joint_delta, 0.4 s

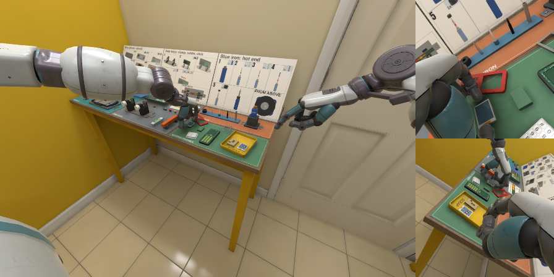R joints 117 28 -66 82 108 -76 -43, 794 35 104, -1 11 -99, -9 99 11, 0, tips 44 96 117, 40 136 150, 7 50 80. L joints -3 107 28 109 72 -45 47, 734 486 8, 0 -1 -100, -100 -9 0, 27, tips 24 -26 133, 25 -91 135, 9 -54 92. Torso joints 286. Camera 248 49 398, 67 45 -59, 56 -83 0

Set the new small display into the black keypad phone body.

Rt500500500i500499500m500500500 L500500500500500500500492t500495500i501505500m500500500
